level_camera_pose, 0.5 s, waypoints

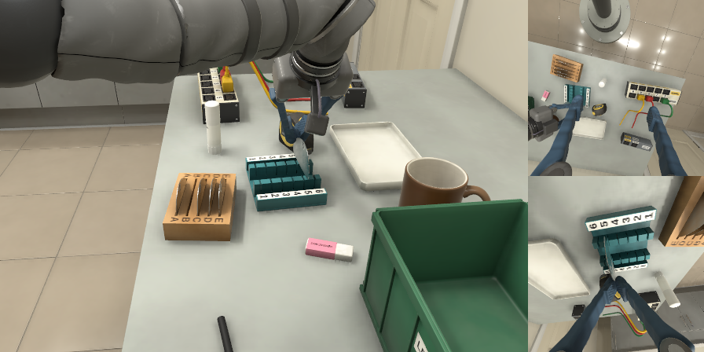R 53 335 649, -9 87 49, -98 0 -17, 0. L -105 116 773, 0 100 0, -16 0 99, 124. Camera 412, 0 54 84, 100 -1 0
R513584412491587549402500483000 L474529443500600500484500599124

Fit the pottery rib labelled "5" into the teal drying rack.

R513585412493586550401500485000
